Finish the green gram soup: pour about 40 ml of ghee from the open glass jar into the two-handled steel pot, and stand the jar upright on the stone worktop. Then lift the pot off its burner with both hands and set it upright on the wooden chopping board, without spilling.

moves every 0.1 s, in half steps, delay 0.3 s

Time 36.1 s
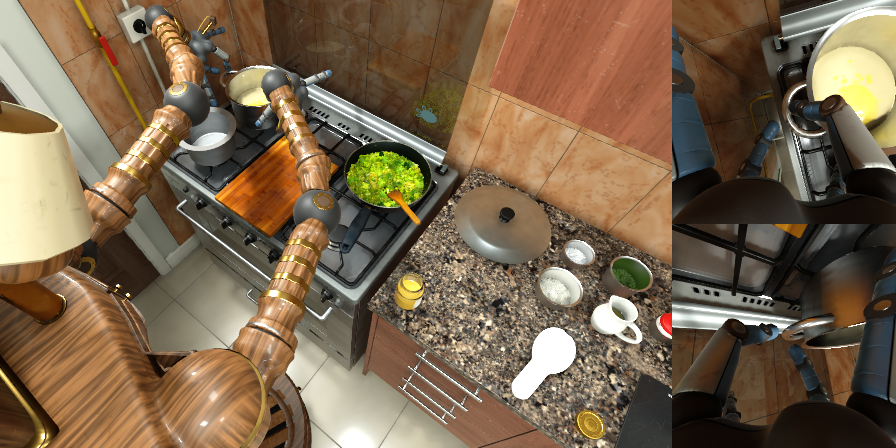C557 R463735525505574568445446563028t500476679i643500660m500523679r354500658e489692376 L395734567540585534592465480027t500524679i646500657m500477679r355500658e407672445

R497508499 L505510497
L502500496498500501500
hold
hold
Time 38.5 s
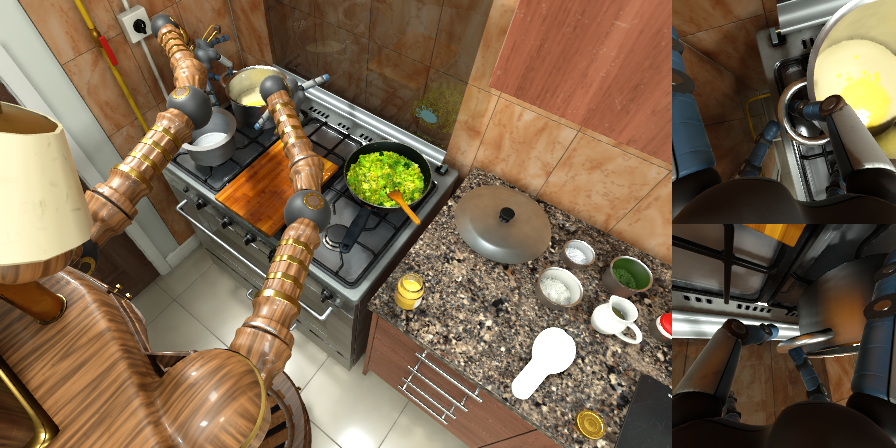C557 R461740527506573568445446563028t500476679i643500660m500523679r354500658e484694378 L396741566539586534592465481027t500524679i646500657m500477679r355500658e408675445

Rt500506500m500496500 Lt500495500m500505500
Rt500506500m500495500 Lt500495500
Rt500506500i503500497m500495500 Lt500500499m500505500
Rt500506500m500495500 Lt500501500m500505500
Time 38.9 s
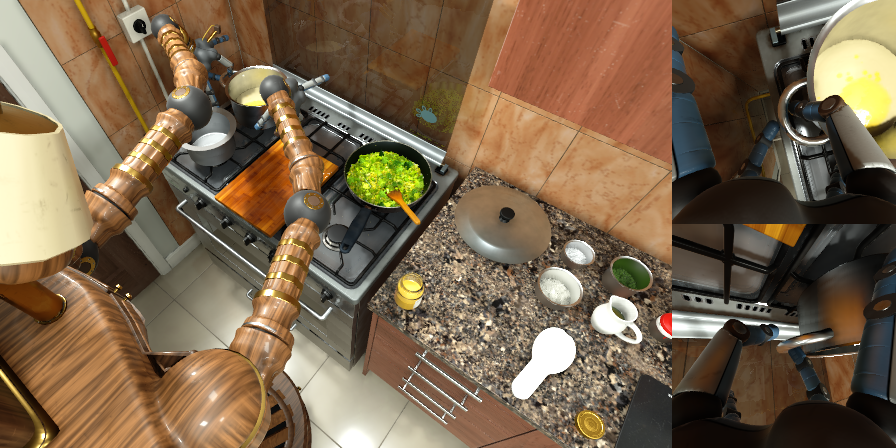C557 R461740527506573568445446563025t500478679i643500660m500522679r354500658e484694378 L396741566539586534592465481024t500522679i646500657m500478679r355500658e408675445

Rt500506500m500495500 Lm500505500
Rt500506500m500495500 Lm500506500
Rt500506500m500499500 Lm500506500
Rt500502499m500497499 Lm500506500
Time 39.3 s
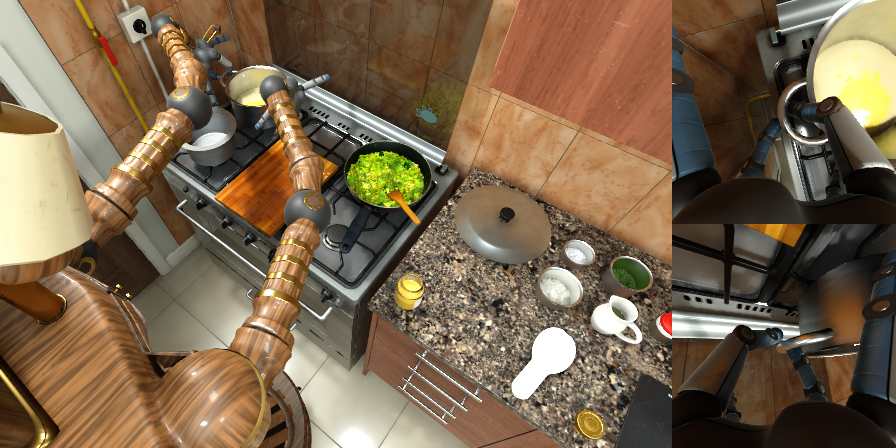C557 R461740527506573568445446563012t500486679i642500661m500517679r354500658e484694378 L396741566539586534592465481018t500521679i646500657m500484679r355500658e408675445

R500498496t500508495i502500498m500487493r503500503 Lm500506500
Rt500513490i498500501m500478486r507500506 Lt500496498i499500501m500505497
Rt500517488i494500504m499474482 Lt500490495i495500505m500513491r502500502
Ri493500505r508500506 Lt500484491i493500506m500521484r506500505
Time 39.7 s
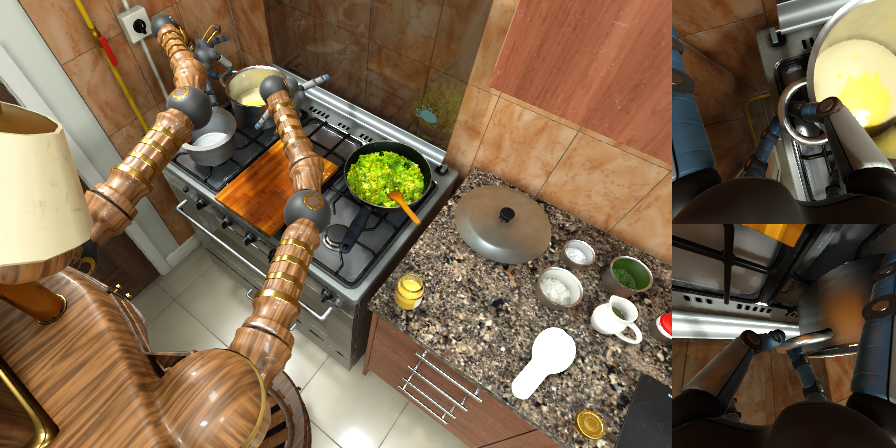C557 R461740527506573568445446563007t500489680i642500661m500516680r354500658e484694378 L396741566539586534592465481012t500521679i646500657m500490680r355500658e408675445

R500490493t500515490i496500503m495478485r508500506 Lt500484490i492500506m500521484r509500508
Rt500516490i499500501m497477484r508500506 Lt500484490i492500506m500522483r509500507
Ri501500500r508500505 Li492500506r508500506
R501484490r508500505 L497484495i492500505r507500505
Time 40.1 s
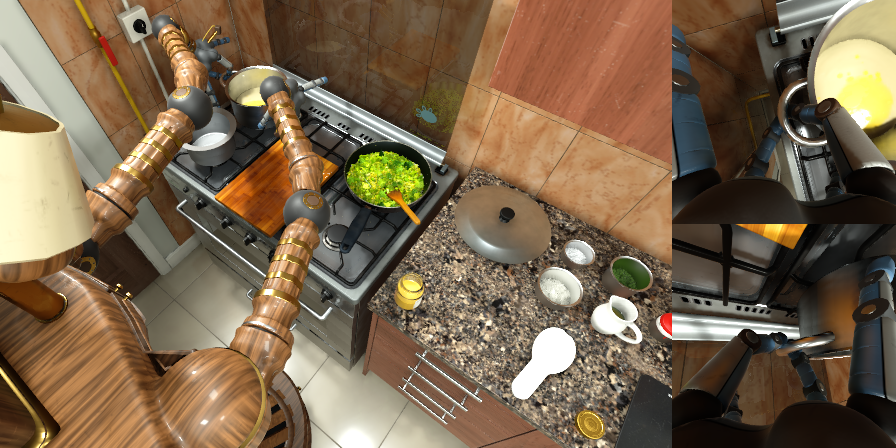C557 R461741528505574568445446563000t500493676i630500670m503509676r362500665e483695378 L397742567539586533592465481000t500515676i641500662m500496675r358500661e408675445

R501476490r508500505 L499474494t500489493i492500505
R504464491i498500501r508500505 L499462494i492500505
R505450490i496500502r507500504 L500448493i492500505r499500499
R506434487e495464503 L502430492i491500505
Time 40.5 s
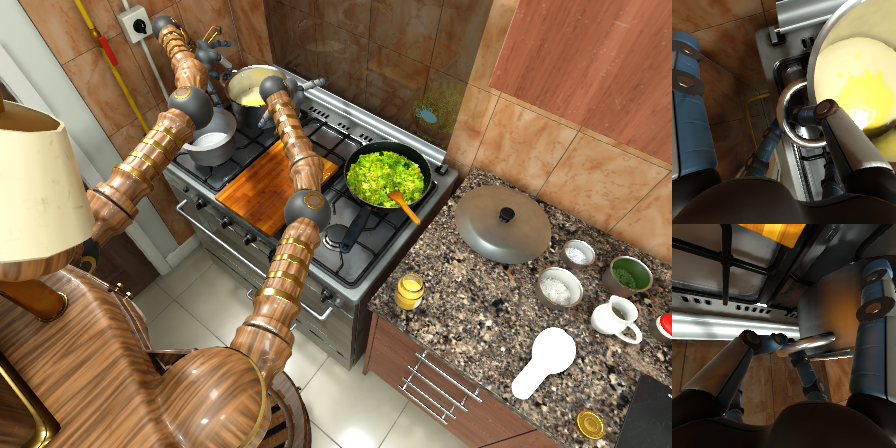C557 R461740528505573568445446563000t500495676i629500671m504508675r372500671e484695378 L397741567539586533592465481000t500512675i631500669m500498674r371500671e408675445

R509420483i495500503 L503418489
R512414481i495500503r502500500 L508414486i495500502
R523420472 L516418476i496500502e507466491
R535432460r502500501 L528428465e524464481
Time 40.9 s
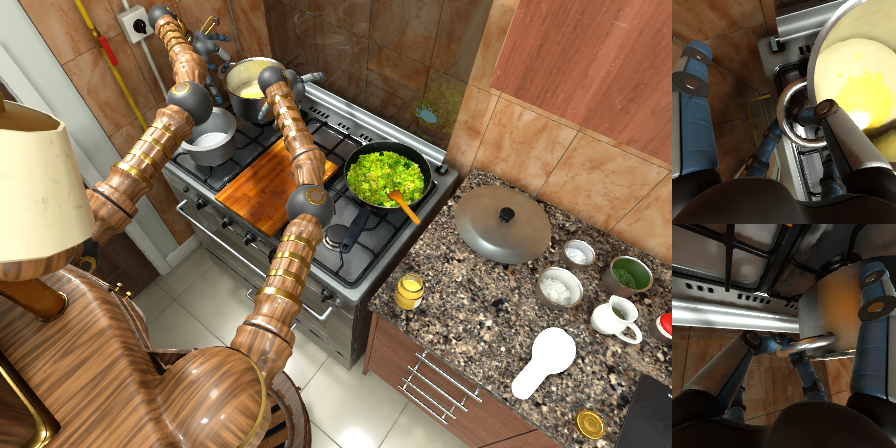C557 R462730527506573568445446563000t500496675i625500673m505507675r380500675e486690378 L397731566539586533592465480000t500512675i621500675m500498674r375500674e409671444

R551450448i499500500r503500501 L546446452e542476472
R561468438 L555464441e555490464
R566480435 L561478438e561496458
R566488435i497500501 L560486436e561500454
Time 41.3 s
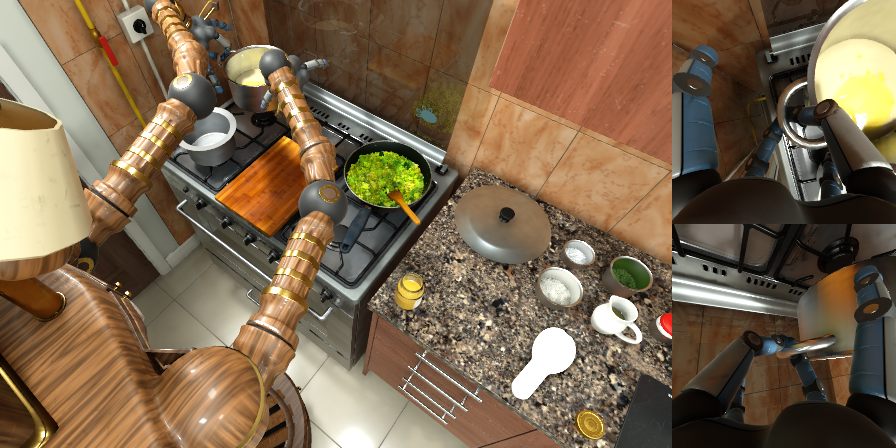C557 R467716521506573568445446563000t500497675i621500675m506505674r382500676e494684375 L403717560540585534592465480000t500512675i617500677m500499674r376500674e415662440

R565492433 L558488437500500500500e557498452
R562492432 L557488435e554500451
R560490429i497500501 L552488431e552498447
R554492423 L547490427e552500443
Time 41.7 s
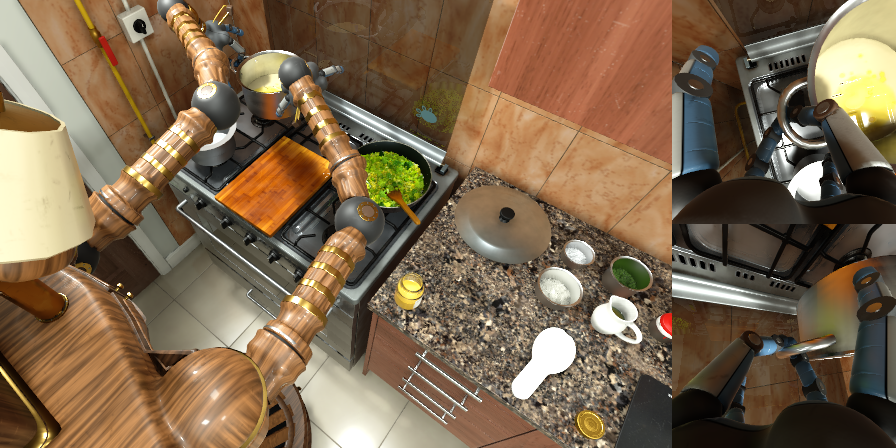C557 R481714508506573568445445563000t500497675i619500676m506504673r385500677e513687367 L417715547540585534592465480000t500512675i617500677m500499674r376500674e431660429

R546494418 L540490422e548498443
R536496413 L530492419e546496440
R523496411 L518492414e543498439
R513498408 L506494413e538500442
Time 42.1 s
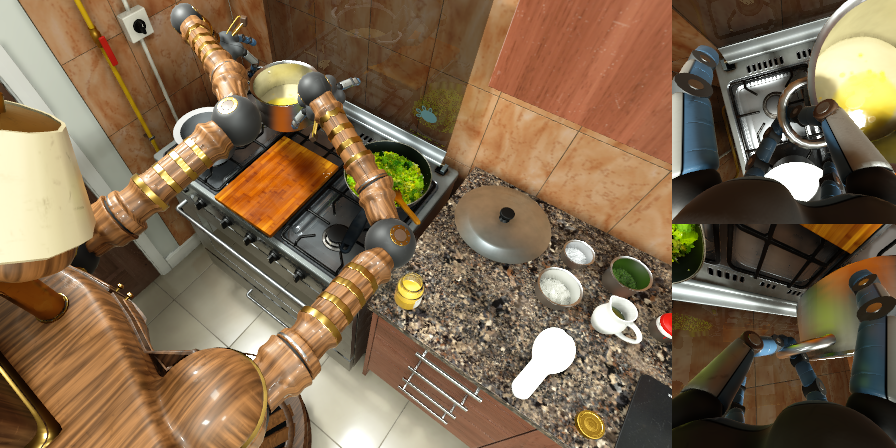C557 R493714494506573568445445563000t500498674i616500677m506504673r385500677e529691355 L429715533540585534592465480000t500512675i617500677m500499673r376500674e445659415

R501500408 L494496413e531496446
R494500408 L487498412e528496446
R489500408 L482498413e526498447
R487506412 L482502415e522502454
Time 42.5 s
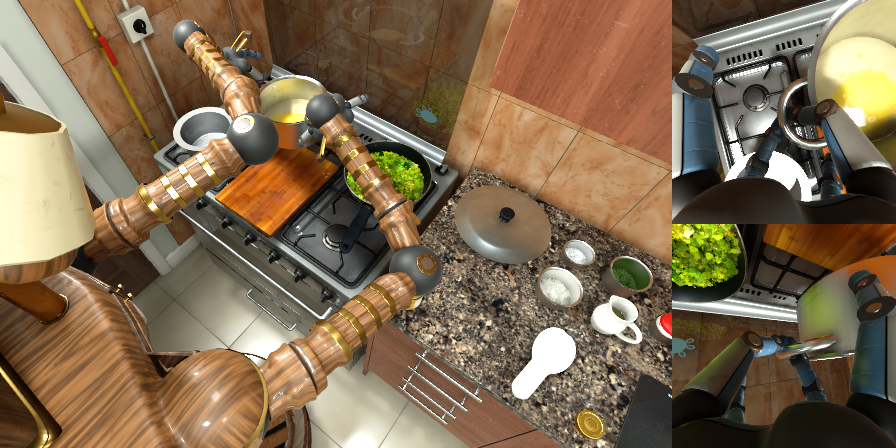C557 R497715475506573568445445563000t500498674i616500677m506504673r385500677e541696342 L433716514540585534592465480000t500512675i617500677m500499673r376500674e455658400

R489516423 L482514424e518508461
R491530438m493482488 L484528439t500489493i499500500m500518487e514516473
R494542459t500493504i508500496m493509506r492500496 L489540462e511522487
R497548479i530500481m492505506r469500481 L491546482e508528498
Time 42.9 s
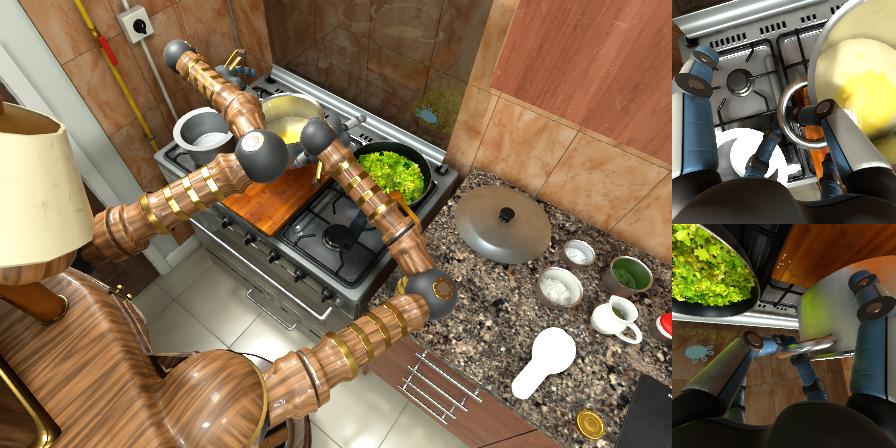C557 R495718456506573569445445563000t500497675i616500677m507504673r385500677e549700331 L431719496540585534592465480000t500512675i616500677m500499673r376500674e462657387

R498546489m493503505 L494546494e504532507
R499542494t500504498m495498499 L495540499e502526508
R497530495t500519490i502500498m499485490r498500498 L496528498t500491495e499518510
R496530498t500520488i494500505m499476483r508500506 L500520496m500518486e502518503
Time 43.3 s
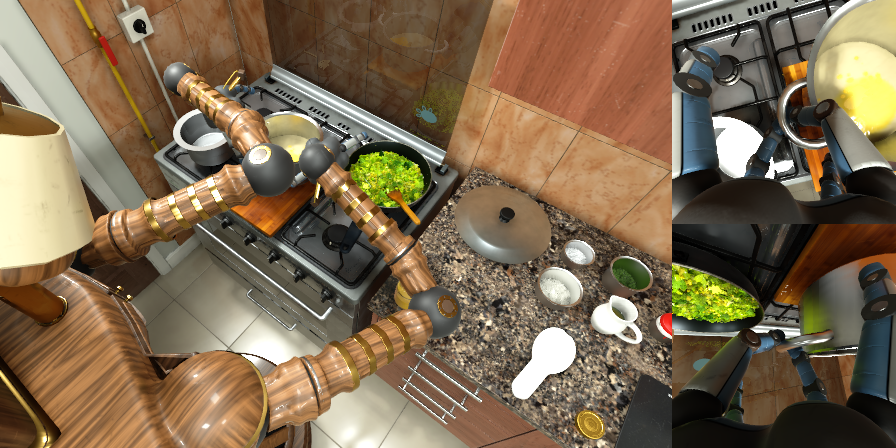C557 R494728449506573568445445563007t500485681i633500668m504512680r367500668e552708324 L430729488539585534592466480000t500511674i615500677m500500673r376500674e465661382

R499528498t500513493i492500506m500480488r508500506 L500518496t500491495m500520485e500516504
R502532499t500506497i492500506m501485492r508500506 L503518498e501514502
R503534501t500501500i494500505m502489495r506500504 Lm501522484e502512499
Ri497500502r503500503 Lt500490494
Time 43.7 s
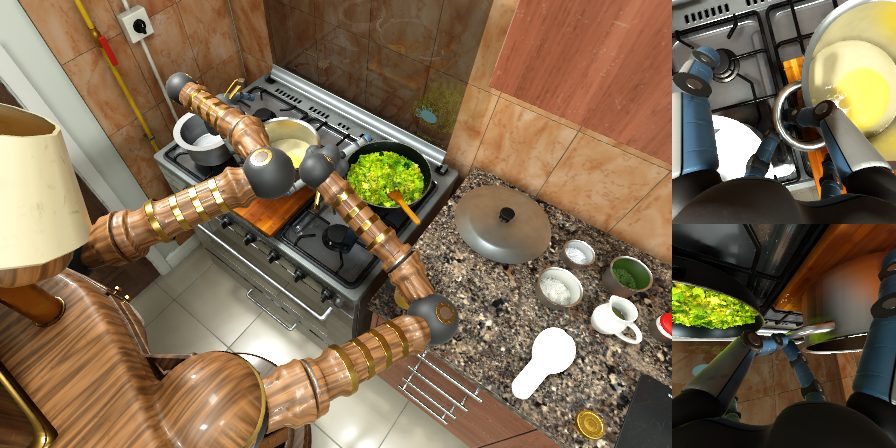C557 R494732449505572569445444562000t500496676i640500662m499513679r361500663e551712322 L428735488540585534592465481000t500509674i615500677m499497675r376500674e465665384

R502530503i499500500r500500501 Lm501523483
Rt500498501i503500497r498500499
Ri503500498r498500498
Rr496500496
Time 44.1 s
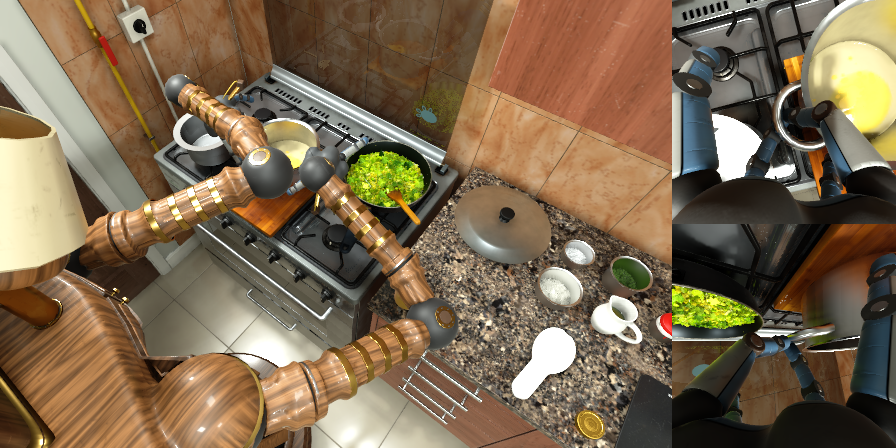C557 R493733448505571570444443561000t500499675i633500668m497517681r366500667e552714321 L428736489540585534591464481000t500509674i615500677m499496676r376500674e465666385

Rr499500499
hold
hold
R502530503
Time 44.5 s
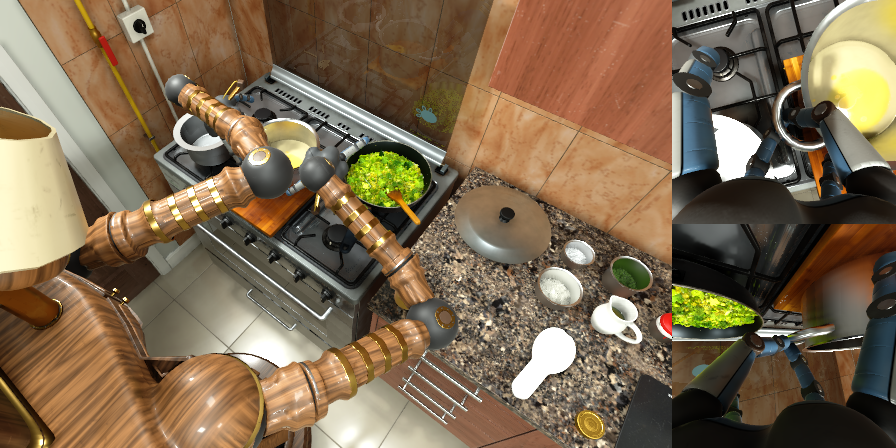C557 R493733448505571570445443561000t500498675i636500665m496517681r363500665e552714321 L428736489541585534591464481000t500509674i615500677m499496676r376500674e465666385

hold
hold
hold
L510508497
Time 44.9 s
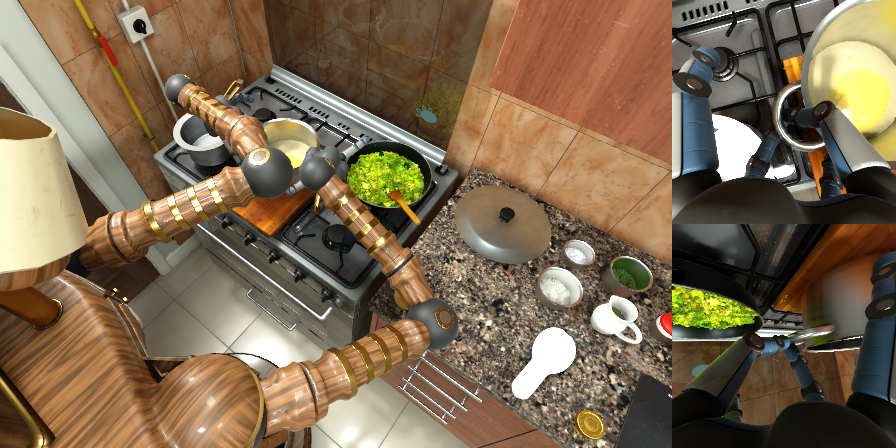C557 R493733448505571570445443561000t500498675i636500666m496517681r364500666e552714321 L428736489541585534591464481000t500509674i615500677m499496676r376500674e465666385

hold
hold
hold
hold
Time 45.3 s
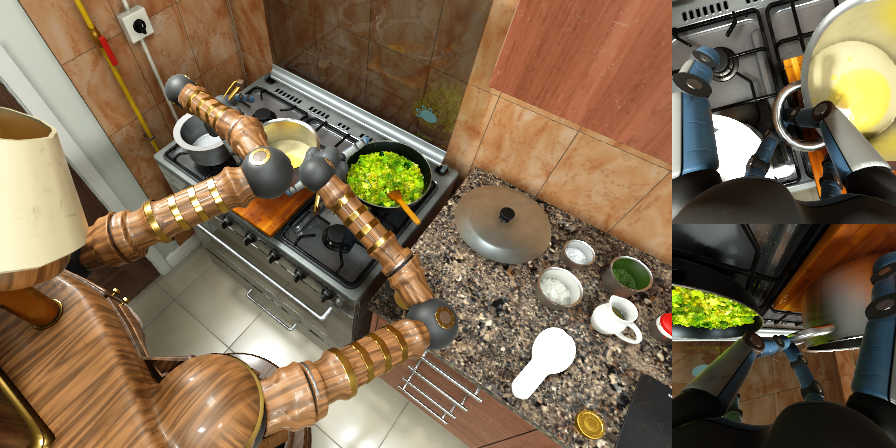C557 R493733448505571570445443561000t500498675i636500666m496517681r364500666e552714321 L428736489540585534591464481000t500509674i615500677m499496676r376500674e465666385

hold
hold
hold
hold
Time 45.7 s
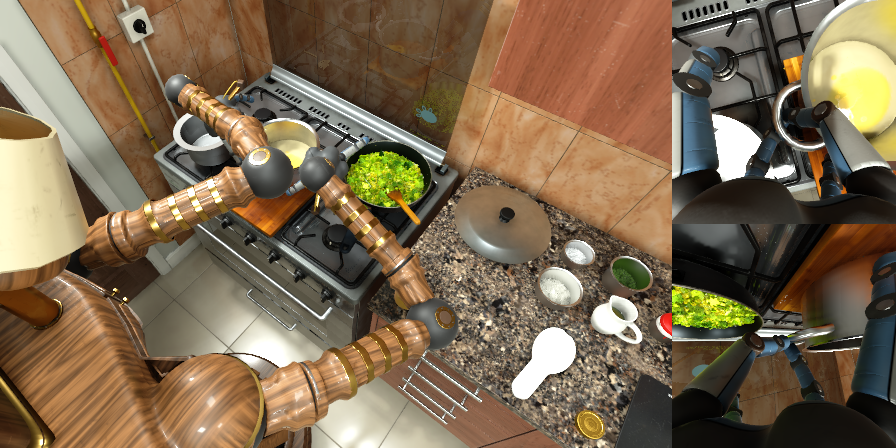C557 R493733448505571570445443561000t500498675i636500666m496517681r364500666e552714321 L428736489541585534591464481000t500509674i615500677m499496676r376500674e465666385

hold
hold
hold
hold
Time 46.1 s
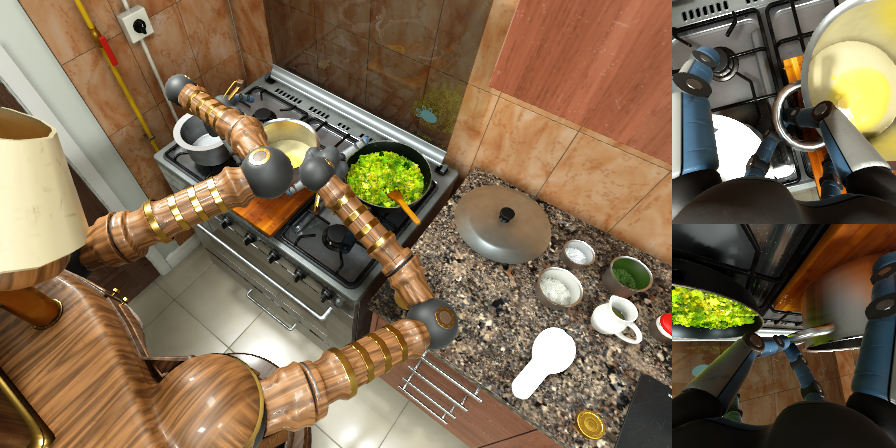C557 R493733448505571570445443561000t500498675i636500666m496517681r364500666e552714321 L428736489541585534591464481000t500509674i615500677m499496676r376500674e465666385

hold
hold
hold
hold
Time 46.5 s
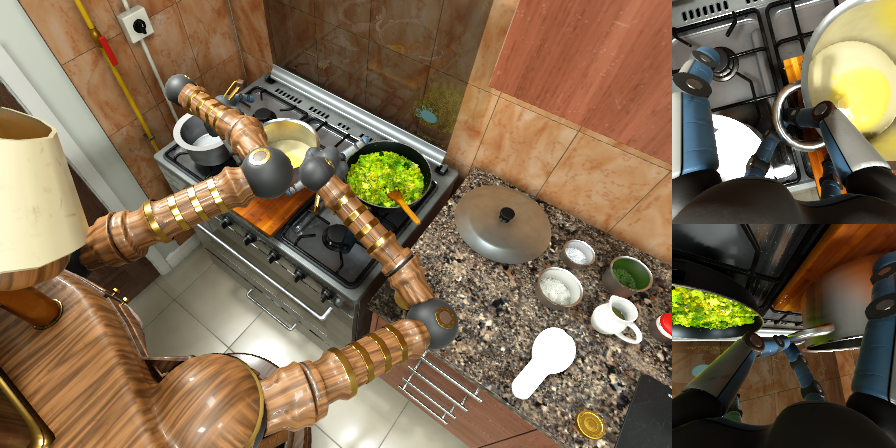C557 R493733448505571570445443561000t500498675i636500666m496517681r364500666e552714321 L428736489541585534591464481000t500509674i615500677m499496676r376500674e465666385

R502526503t500497501i501500499m504487493r498500499 L507510496t500492495i503500499m501520485r496500498
R501516502t500490503i505500496m504494495r495500496 L502506496t500500499i515500492m501506494r487500491
R500508500t500483504i509500493m504501497r492500493 L501502497t500509504i521500487m501489501r481500486
R500500496t500483503i509500493m504503498r492500493 L501496497t500512505i524500484m501483503r486500489
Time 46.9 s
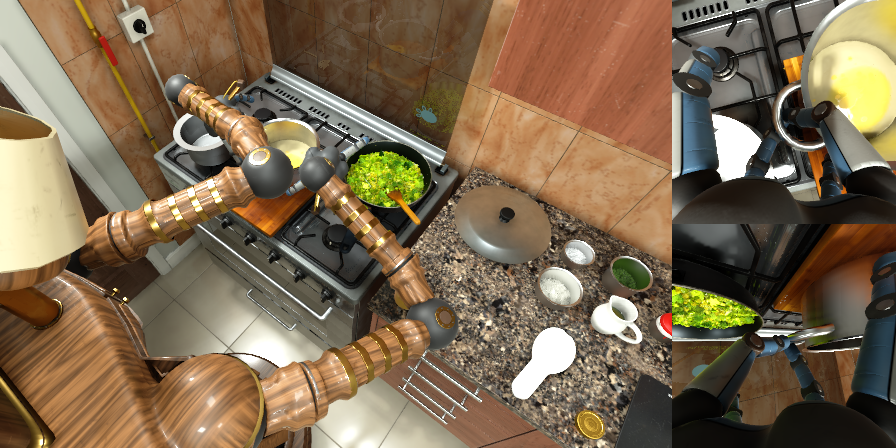C557 R493733448505571570445443561000t500498675i636500666m496517682r364500666e552714321 L428736489541585534591464481000t500509674i615500677m499496676r376500674e465666385

R503488489m504503498 L497484495t500513506i519500486m501485503
R507474484 L496472493t500513505r494500494
R511460479e510474494 L491462493t500510503i505500496
R515452475e515470486 L486454497t500504501
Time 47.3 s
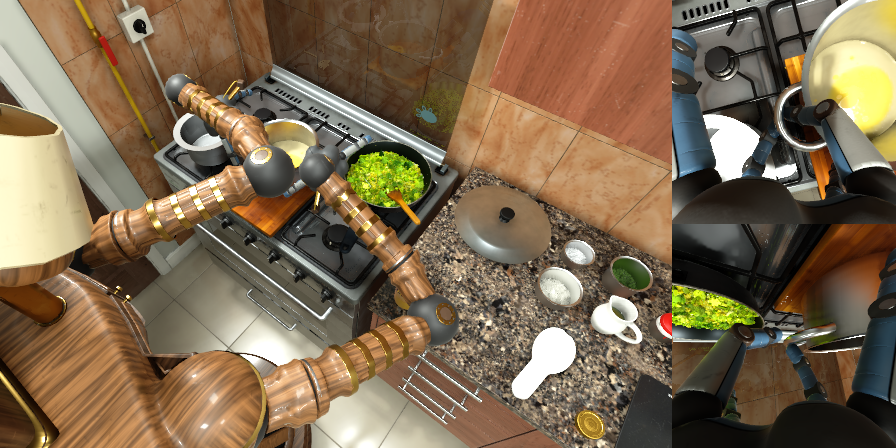C557 R494732448505573568445445563020t500481678i645500658m498521680r356500659e552713322 L427736489540585534592465481010t500515676i638500664m500485677r360500662e465666385

R524448469m499500500e519472477 L480444502t500498499m500502499
R534448463 L476440507t500495499
R538448463 L475444508t500496499e484468519
R537454464 L475448508e484468519
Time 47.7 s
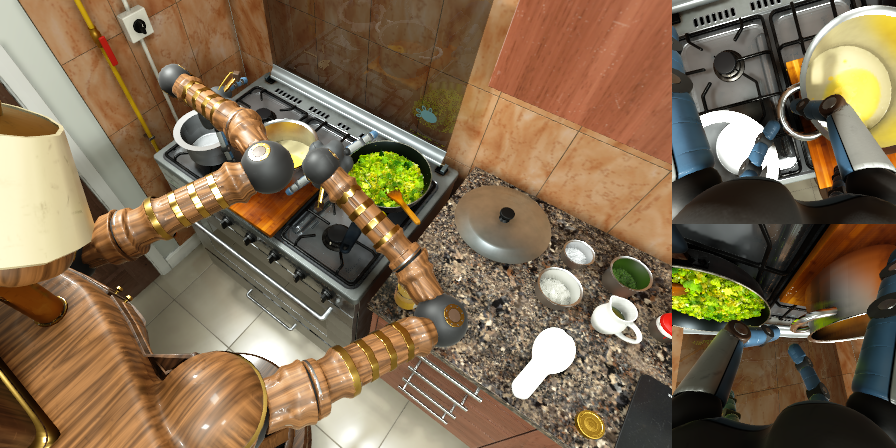C557 R497723443505573568445445563023t500479679i645500658m501522678r354500658e554707320 L425727489540585534592465480029t500526680i646500657m500478679r355500657e464662385

R527466472 L481458507
R517478482 L487474506
R507490491 L492488502
hold
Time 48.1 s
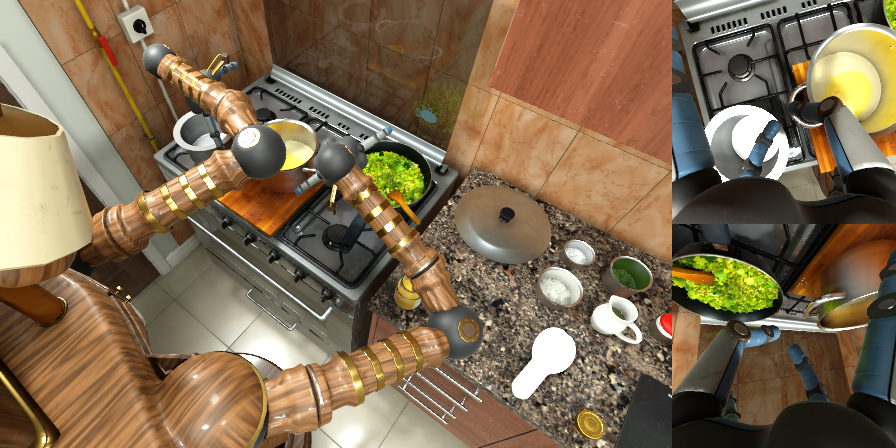C557 R506713436506573568445445563023t500479679i645500658m500522678r354500658e559702312 L420715490539585534592465480024t500522679i646500657m500478679r354500657e461654388

L497500499
hold
hold
hold
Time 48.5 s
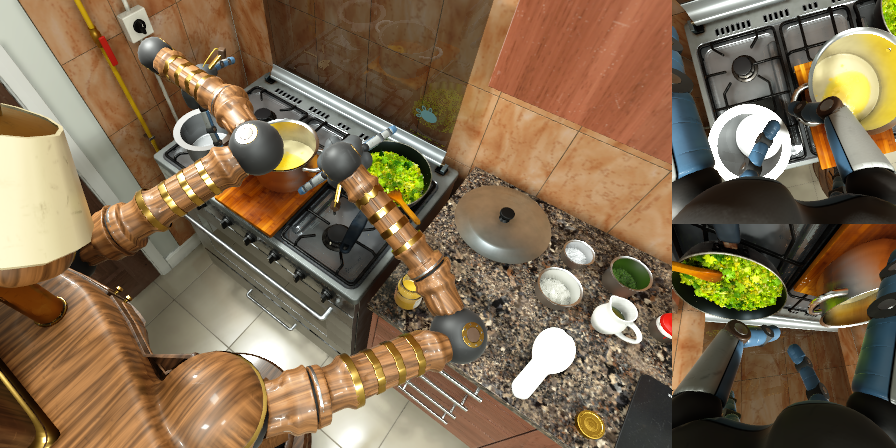C557 R507711434505573568445445563023t500479679i645500658m500522678r354500658e560701310 L419713491539585534592465480024t500522679i646500657m500478679r354500657e460652389

R498500501 L497502499
R497500502
L497502499
R497500499
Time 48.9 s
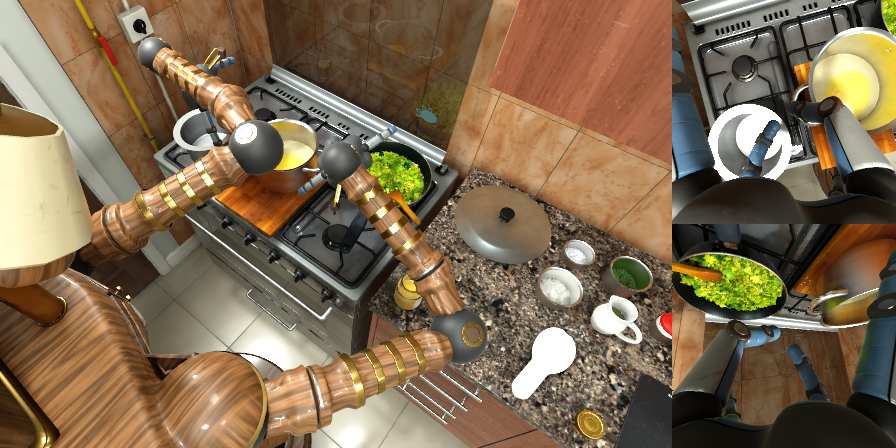C557 R507711434505573568445445563023t500479679i645500658m500522678r354500658e560701310 L419713491539585534592465480024t500522679i646500657m500478679r354500657e460652389

hold
hold
hold
R499496498t500498500m500501500 L497496499
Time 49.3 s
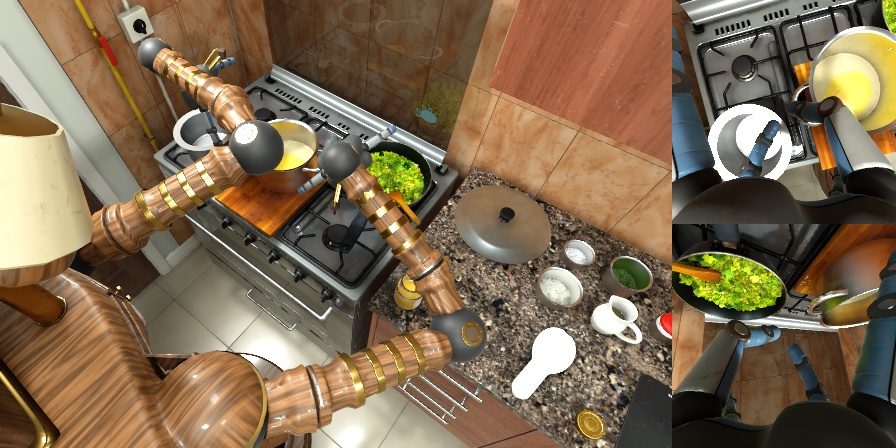C557 R507711435505573568445446563023t500479679i645500658m500522678r354500658e560701310 L419713491539585534592465480024t500522679i646500657m500478679r354500657e460653390

R501486495t500493500m500507500 L496486500t500506500m500494500
R508472490t500487500m500513500 L494474501t500512500m500489500
R514458485t500484500m500517501 L490458503t500516500m500484500
R517450482t500483500m500519501e509472488 L490448506t500517500m500482500
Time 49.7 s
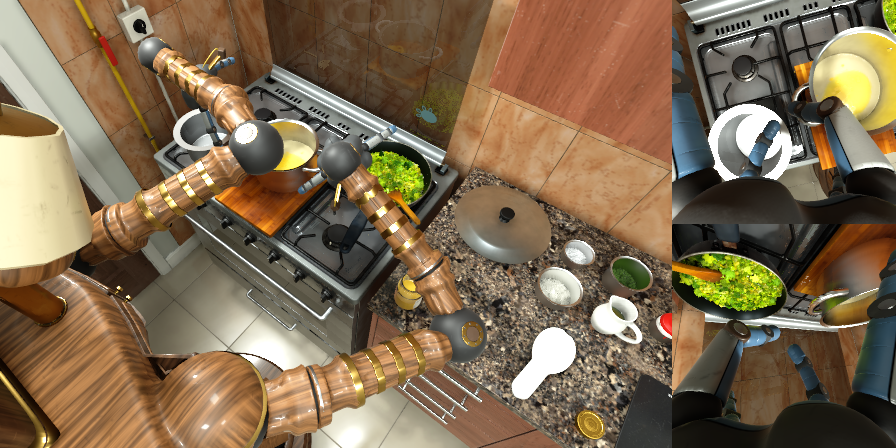C557 R508710434505573568445445563024t500478679i645500658m500522678r354500658e560701310 L419713491539585534592465480024t500522679i646500657m500478679r354500657e460653390

R512456486t500482500m500519500 L490456503t500518500m500481500
R508468490t500482500m500519500 L492470502t500518499m500480500
R504484495t500482500m500519500 L497486502t500518499m500480500
Rt500482500m500519500 L498496501t500518500m500481500
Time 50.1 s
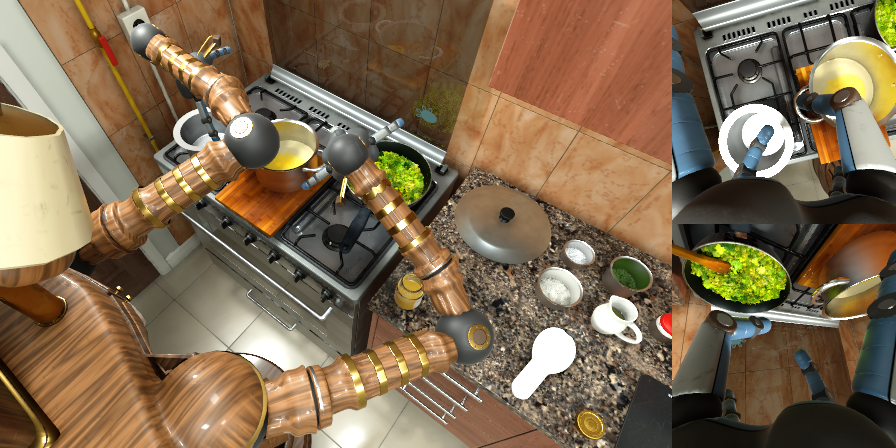C557 R511701431506573568445445563062t500459679i645500658m500540679r354500658e562696308 L417703492539585534592465480059t500540679i646500657m500461679r354500657e458649390

Rt500482500m500519500 Lt500518500m500481500
Rt500487500m500515500 Lt500514500m500485500
Rt500492500 L496498498m500490500
Lt500504500
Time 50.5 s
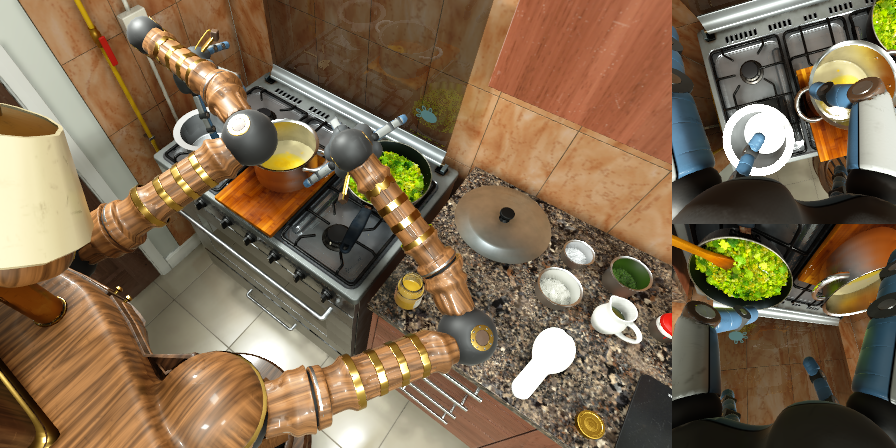C557 R512698431505573568445445563107t500436679i645500658m500563679r354500658e562694308 L417701493539586534592465480105t500563679i646500657m500438679r354500657e457647391

hold
hold
hold
hold
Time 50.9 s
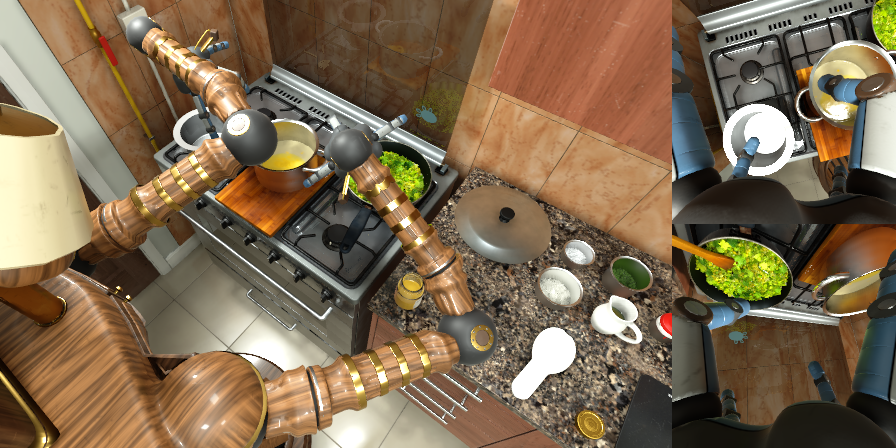C557 R512698431505573568445445563129t500425679i645500658m500574679r354500658e562694308 L417701493539585534592465480128t500574679i646500657m500426679r354500657e457647391

hold
hold
hold
hold
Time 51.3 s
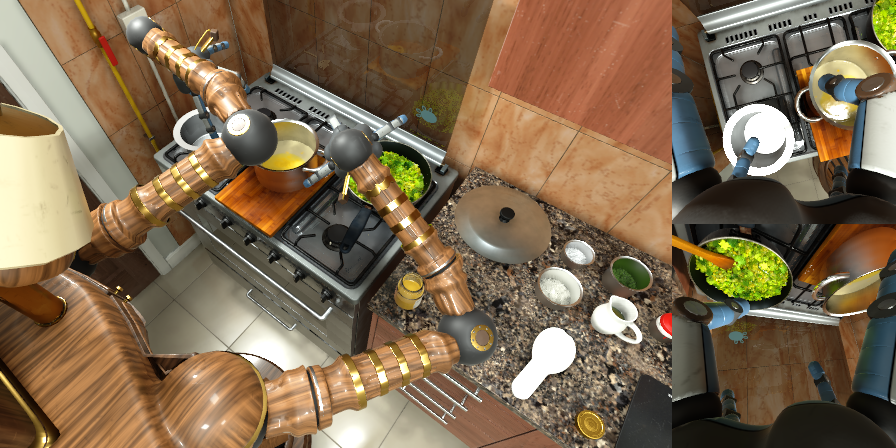C557 R512698431505573568445445563129t500425679i645500658m500575679r354500658e562694308 L417701493539585534592465480129t500575679i646500657m500426679r354500657e457647391

hold
hold
hold
hold
